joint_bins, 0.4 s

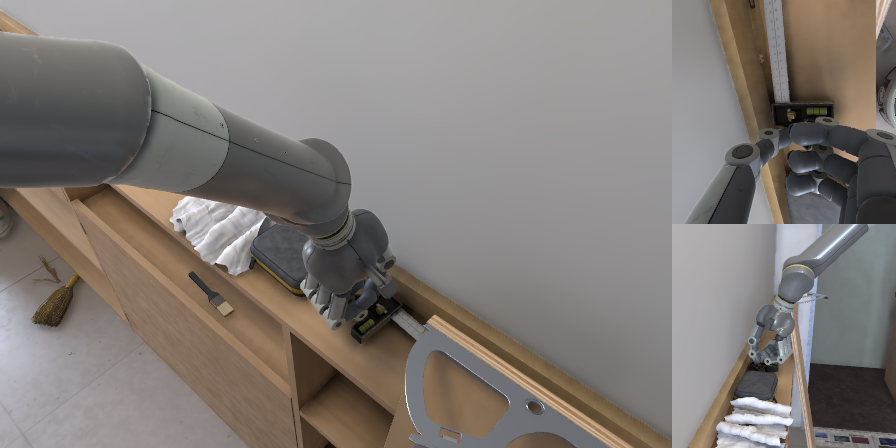R joints -69 40 25 100 -48 28 -150, 89 669 51, 3 38 -92, -12 -92 -38, 0, tips 0 1 176, 30 14 132, 0 15 132, -30 14 132. Torso joints 853. Camera 433 315 683, -54 45 -71, 64 77 0

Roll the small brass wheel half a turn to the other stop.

130 128 129 128 128 127 127 0 128 128 128 128 128 128 128 128 128 128 128 128 128
